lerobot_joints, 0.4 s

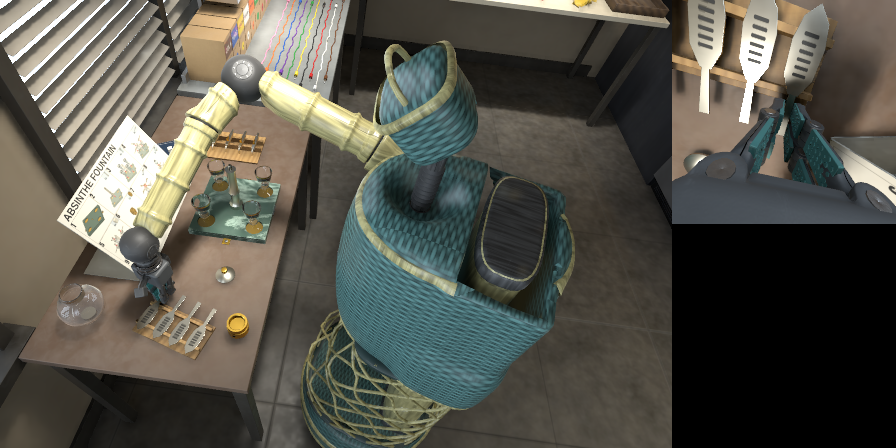R joints 107 0 61 96 106 61 -3, 632 230 802, 0 0 -100, 100 0 0, 12. Torso joints 571. Base. Camera 34 593 1869, 19 -59 -78, -92 -39 7
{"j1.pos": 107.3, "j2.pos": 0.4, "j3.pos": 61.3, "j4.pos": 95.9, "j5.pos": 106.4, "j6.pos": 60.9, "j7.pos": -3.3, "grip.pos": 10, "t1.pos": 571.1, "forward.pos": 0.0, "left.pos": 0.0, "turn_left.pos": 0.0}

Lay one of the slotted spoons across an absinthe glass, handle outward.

{"j1.pos": 112.5, "j2.pos": 7.0, "j3.pos": 62.8, "j4.pos": 102.8, "j5.pos": 108.4, "j6.pos": 62.8, "j7.pos": -1.4, "grip.pos": 7, "t1.pos": 571.1, "forward.pos": 0.1, "left.pos": 0.0, "turn_left.pos": 0.0}
